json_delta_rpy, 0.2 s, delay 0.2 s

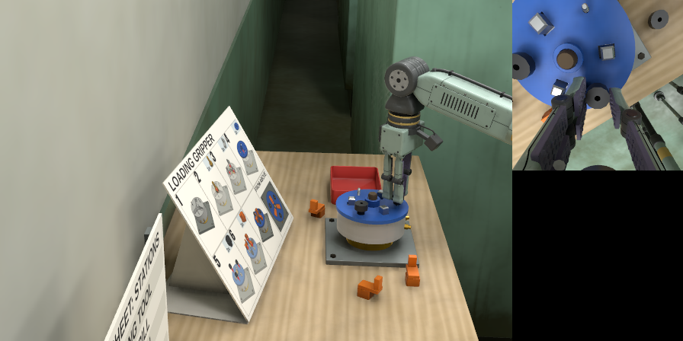R 545 263 993, 0 0 -100, -34 -94 0, 26. Base. Camera 291 1678 1656, 34 -85 -40, -93 -38 0

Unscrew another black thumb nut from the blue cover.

{"arm": {"position": {"x": 0.1, "y": -0.4, "z": 0.1}, "rotation": {"roll": 0.1, "pitch": 0.0, "yaw": 21.7}, "grip": 0.14}}
